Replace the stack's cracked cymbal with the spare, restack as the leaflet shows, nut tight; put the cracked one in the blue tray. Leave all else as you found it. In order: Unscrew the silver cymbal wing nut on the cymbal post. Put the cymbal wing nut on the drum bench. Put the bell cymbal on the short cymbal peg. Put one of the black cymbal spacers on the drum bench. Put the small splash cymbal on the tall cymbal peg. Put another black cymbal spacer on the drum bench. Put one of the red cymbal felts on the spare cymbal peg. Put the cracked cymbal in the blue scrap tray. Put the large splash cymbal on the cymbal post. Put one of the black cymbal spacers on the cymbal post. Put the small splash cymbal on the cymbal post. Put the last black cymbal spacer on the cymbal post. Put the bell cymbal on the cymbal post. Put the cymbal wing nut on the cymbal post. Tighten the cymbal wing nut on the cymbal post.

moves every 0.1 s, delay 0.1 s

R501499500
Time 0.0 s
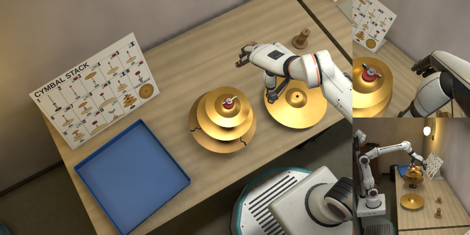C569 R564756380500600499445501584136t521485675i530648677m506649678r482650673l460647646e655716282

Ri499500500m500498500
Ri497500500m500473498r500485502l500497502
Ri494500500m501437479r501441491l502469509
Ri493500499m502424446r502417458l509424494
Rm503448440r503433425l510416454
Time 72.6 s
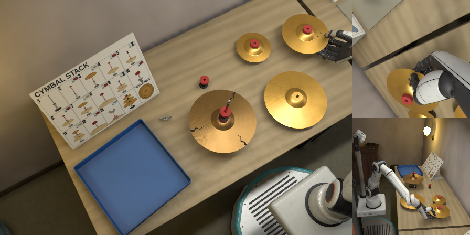C569 R651806461424513563521598505000t533597648i529608679m506603679r482601673l461602655e659723325

R500504498
hold
hold
Rt501508492i500492499m500497499
R501500499t500503498i500497500m500499500r500499500
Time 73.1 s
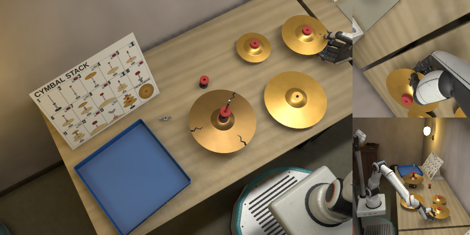C569 R651807460424513563520598505000t533597648i529608679m506603679r482600673l461602655e659723325

R506502495497500500500t500499500i500501500m500501500r500501500l500501500
R512504490493501501500t500499500i500501500m500502500r500502500l500502500
R516506488492501501500t500499500i500502500m500503500r500503500l500503500
R517506488492501501500t500498501i500503500m500503500r500503500l500503500
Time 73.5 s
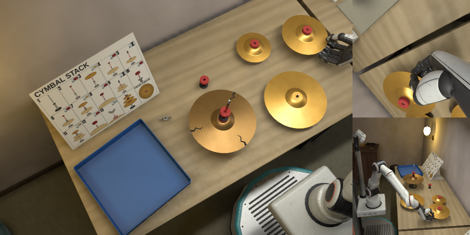C569 R654809458424516563519598498000t533595649i529609679m505605679r482602673l461604655e660723325

R519505486493501501500t496479513i500501499
R522502483494501501500t493463520i500497499m500498499r500499500l501500500
R523493480t493460520i501494499m500495499r500497499l500498500
R523484480t494466514i501493500m500494499r500496499l500497500
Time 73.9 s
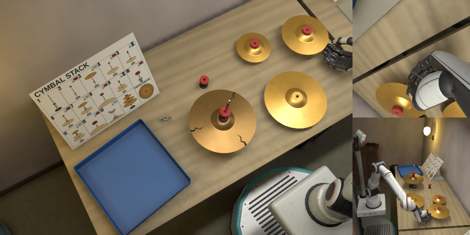C569 R663811451425521563518598488019t527567665i529609678m505605679r482603673l461605655e662723325

R515481487t496478508i500494500m500495500r500496500l500497500
R506483495t497486504i500494500m500496500r500498500
R500490499i500495500
R499496500t499496501
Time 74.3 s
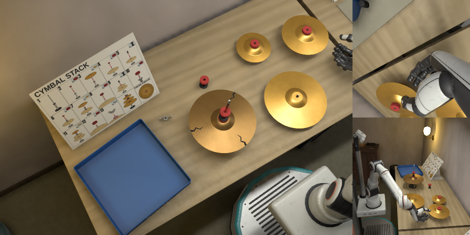C569 R669804447425522563518598488041t522538676i530601678m506599678r482599673l461602655e662722320

hold
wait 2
Rt500494501i499507502m500495496r500498500
Rt500479503i497523503m501476480r501484493l501492498
Rt500463501i494534501m502466456r502463466l506470485
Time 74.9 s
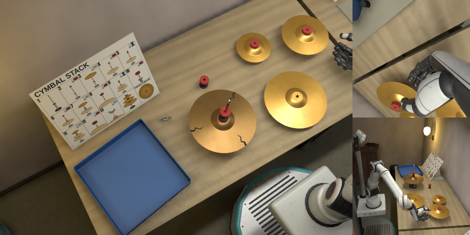C569 R669803447425521563518598488044t521534677i530600679m506597677r482599672l461602655e662722320

Rt500459497i493539496m503472445r503461437l510453455
Rt500471496i495526495m502492458r502478441l507465442
Rt500486497m501500476r501497466l501490454
Rm500500489r501502486l500501480
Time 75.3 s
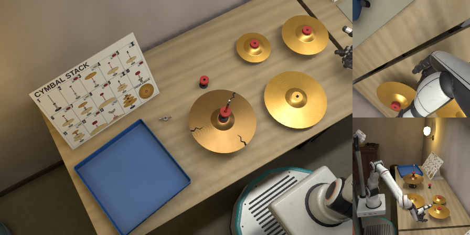C569 R669803447425521563518598488094t521488676i522646677m509561617r485555610l470554609e662722320

Rl501500495
Rr500501496l501500497
R498499498500499500500t500503501i500497501m500500499r500500497l500501495
R491498491503496499500t500509501i499491501r500500498
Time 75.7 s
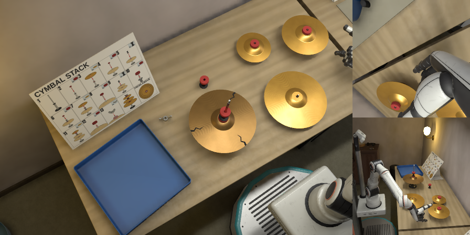C569 R669803447425521563518598488098t521485675i522646677m509561606r486557596l470555588e662722320

R483496484506493498500t500514501i499488501l500500498
R473494476509490497500t500513500i500489500
R468493471510488497500t500511500i500490500
R466493470511486496500t500512500i500490500
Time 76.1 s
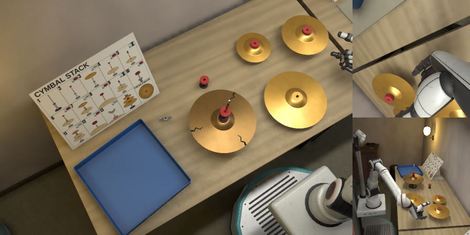C569 R661802440420518556521598498077t521499677i521633678m509562606r486557594l470556585e659719315

R466493471511485496500t500513500i500490500
R467493473511486496500t500511500i500490500
R467493474512486496500t500510500i500490500
R468493476511485496500t500510500i500489500
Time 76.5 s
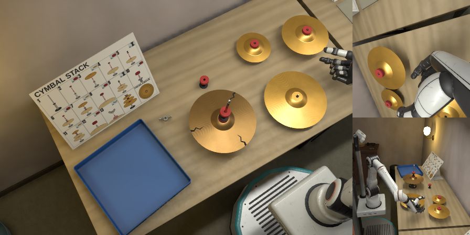C569 R646799427411515542525595519055t521514677i521620678m509562606r486557594l470556585e653716303

R469493477511485496500t500510500i500488500
R470492479511485497500t500509500i500494500
R470492479511485497500t500507500i500494500
R470492481511486497500t500502500i500496500
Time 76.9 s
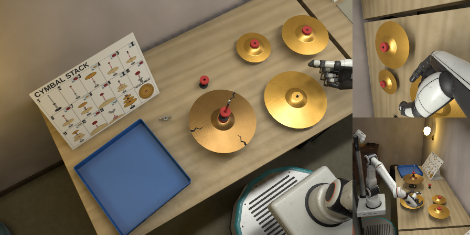C569 R632796417404515524525588541037t521526677i521606678m509561605r486557594l470556585e649715295

R471492482512486496500t500499500i500498500
R471493482512485496500t500505499i500492499m500500499r500501499l501500499
R471492483512485496500t500502500i500498500m500501500r500501500l501500500
R472492484511486496500t500504499i500496499
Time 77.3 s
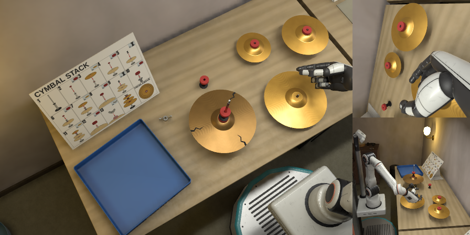C569 R618792408402519506519577561031t521529677i522602678m509561605r486557593l470556584e646715289

R472491484511486497500t500499500i500502500m500500501r500500501
R472492484511486497500
R473492485511486497500
R473491486511485496500
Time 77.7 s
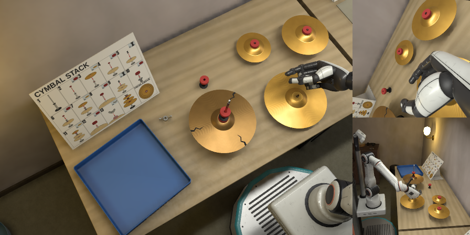C569 R606789400404525489508565576029t521531676i522601678m509562606r486557594l470556585e645715285

R473491487512486496500
R473491487512486497500
R473491487511486497500
R473491487511486497500
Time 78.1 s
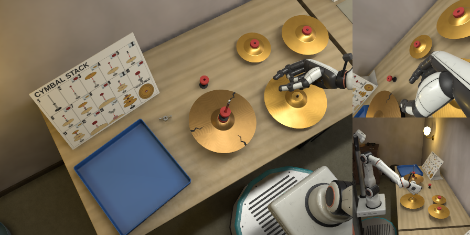C569 R594786393410534474494550586029t521531676i522602678m509562606r486557594l470556585e646715282

R473491487512486496500
R475492488511487496500
R474491489511486497500
R474491489511486497500
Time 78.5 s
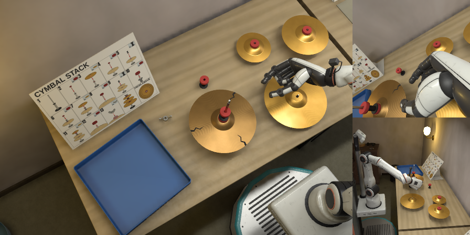C569 R583784387419545462478536591029t521531676i522602678m509562606r486557594l470556585e647715281

R474491488511487497500
R474491488512487497500
R474491488512486497500
R474491488511486497500
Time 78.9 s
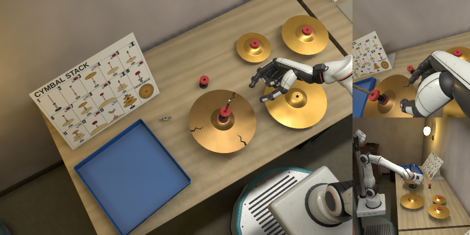C569 R571780382431557455460521589029t521531676i522602678m509562606r486557594l470556585e648715282

R475491488511487497500
R474491488511487497500
R474491487511487496500
R477492488510488497500
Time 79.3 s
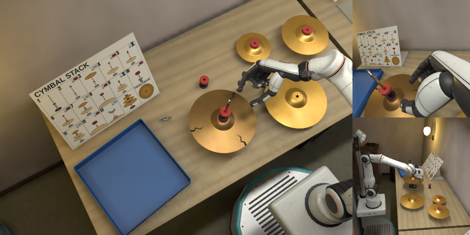C569 R560777376445569453442510581029t521531676i522602678m509562606r486557594l470556585e649715284

R480493490509489498500
R486495493507492499500
R491496495504496499500
R496497498501499500500
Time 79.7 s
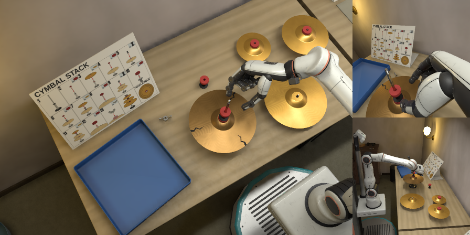C569 R552775372457578454429502571029t521531676i522602678m509562606r486557594l470556585e648715287

hold
R501500500500500501500
hold
hold
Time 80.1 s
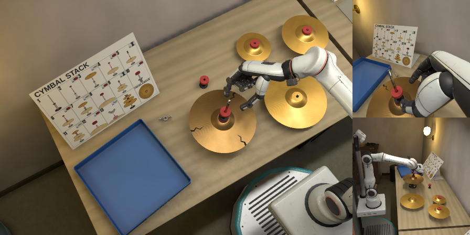C569 R550775372457578455428501570029t521531676i522602678m509562606r486557594l470556585e648715287

hold
hold
R501499500
R502499501
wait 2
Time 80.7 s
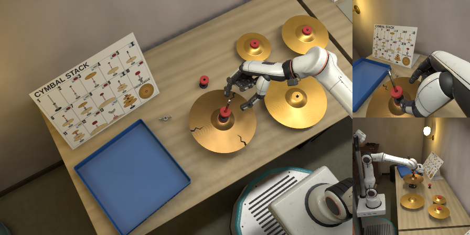C569 R551775372457578455429501570029t521531676i522602678m509562606r486557594l470556585e648715287

hold
R496507495
R492515491
R490519488
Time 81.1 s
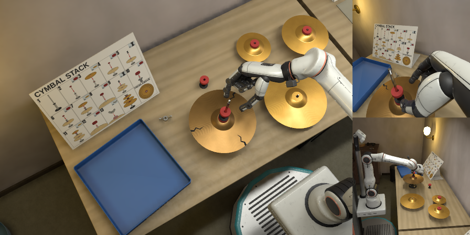C569 R549777371457578455428501570029t521531676i522602678m509562606r486557594l470556585e648715287

R490520488
R491519489
R491517489
R494513491
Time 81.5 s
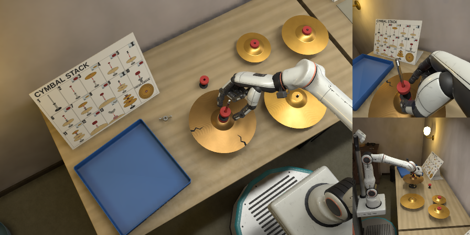C569 R545786366458578454428502570029t521531676i522602678m509562606r486557594l470556585e649715287

R496510494
R498505497
hold
hold
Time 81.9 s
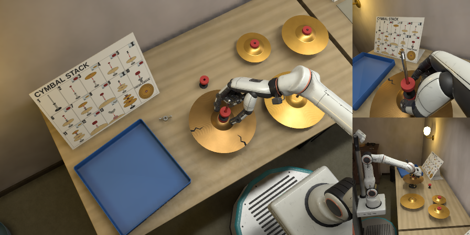C569 R543790363457578455428501570029t521531676i522602678m509562606r486557594l470556585e649715287

hold
Rt500504500i499495500
hold
Ri500495500
Rt500503501i500494500
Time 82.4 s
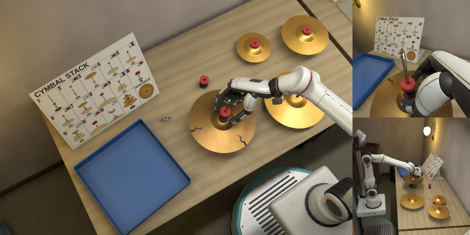C569 R543790363457578455429501570025t521534676i521598678m509561605r486557594l470556585e649715286

Ri500494500
Rt500504500i500494500
Rt500506500i500494500
Ri500494500
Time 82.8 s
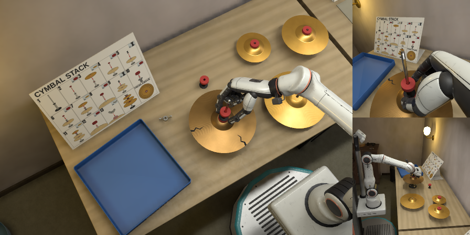C569 R543790363457578455428501570018t522537677i522592678m509561605r486557594l470556585e649715286

Rt500505500i501494500
Rt500505500i501494500
Rt500505500i501494500
Rt500505500i500496500
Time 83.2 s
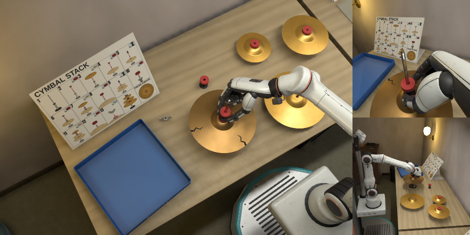C569 R543790363457578455428501570008t522544677i523585679m509561605r486557594l470556585e649715286

Rt500506500i500499499
Rt500506500
Rt500503499i501494499
Rt500506497i502488497m500500497r500500497l500500498
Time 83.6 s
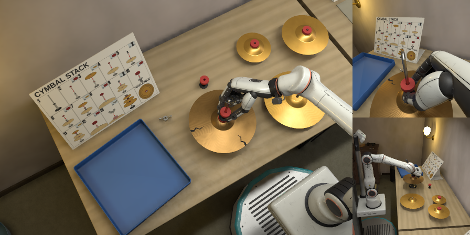C569 R543790363457578455428501570003t522549677i523584679m509562606r486557594l470556585e649715286

Rt500510496i502483495m500499495r500500496l500500496
Rt501512496i502484495r500500496l501500496
R501494500m500500495r500500496l501501496
R501484500m500500495r499500496l501501496
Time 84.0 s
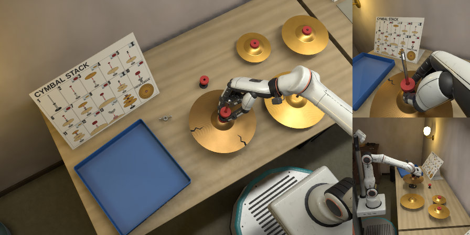C569 R543790363457578455429501570001t521549676i523582679m509561601r486557590l470556581e649715287

R501474500m500500496r499500496
R501467499m500500496r500501496l500501497
R501463499m500500496r500501496l500501497
R501462500m500500496r500501496l500501497
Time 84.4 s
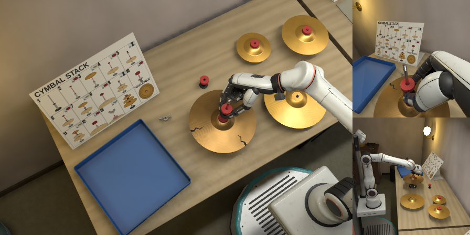C569 R542780364457578455429501570001t521549676i523581679m509561596r486557585l470557577e650715285

R501463500m500500496l500501497
R501464500m500501497r499502498
R501463500
R501463500m500502498r500502499l500501499
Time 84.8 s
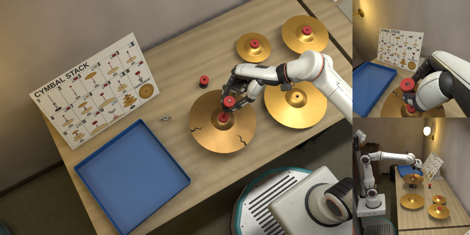C569 R542764364457578455429501570002t521549676i523581679m509562591r486558581l469559573e651715284

R504466510500499500500r500502499
R508471527500497500500
R511485542500496500500
R511503548499495500500
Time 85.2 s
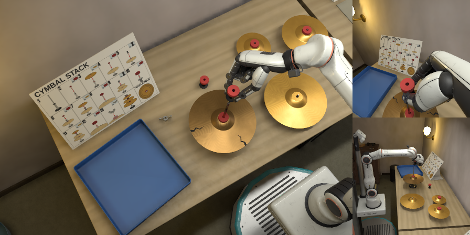C569 R544749369458579455428501569003t522548677i523581679m509564589r486561580l469560572e648715288

R509523543499495501500
R506539533499495501500
R504549525500496501500
R504551522500497500500
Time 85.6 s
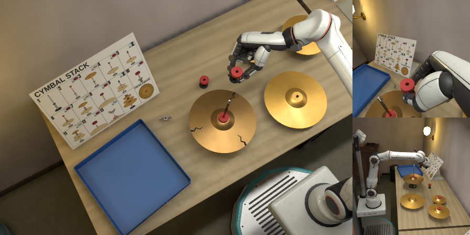C569 R548757387462578451423502563003t522548677i523581679m509564589r486561580l469560572e641716304

R505551522500497500500
R504552522500497500500
R504551521500497500500
R504551522501497500500
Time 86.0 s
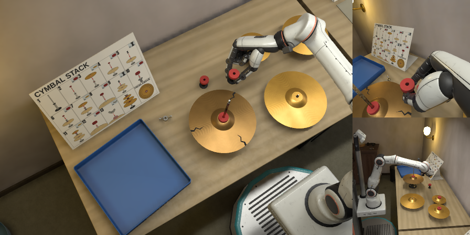C569 R550780396464578449419502559003t522548677i523581679m509564589r486561580l469560572e637719316

R504550522501496501500
R504549521500497501500
R504550521500497500500
R504549521501497500500
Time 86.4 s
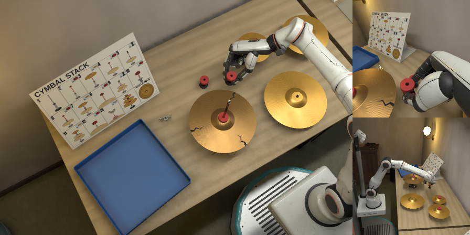C569 R551802406467578446416501554003t522548677i523581679m509564589r486561580l469560572e634726331

R503543516501498500500
R502535508
R501526503501500500500
R501517500
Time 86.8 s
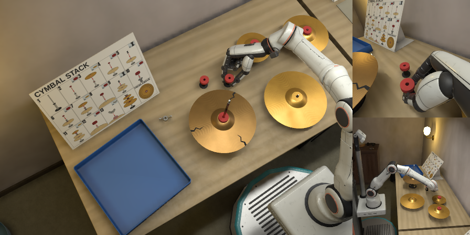C569 R553821412469577445414502550003t522548677i523581679m509564589r486561580l469560572e631734343

R501508499
R501502499
hold
hold
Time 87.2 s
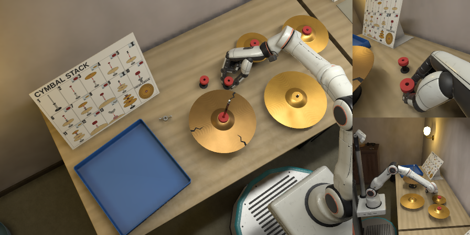C569 R553826413469578445414501550003t522548677i523581679m509564589r486561580l469560572e631735344

Rt501507498i501494498
Rt500501500i500501500
Rt500499500
Rt500498500i500501500
Rt500498500i500502500
Rt500498500i500503500
R500499499t499493500i498510500m500498504r500499502l501498504
Rt499488500i498514500m500499505r500497509l500498504
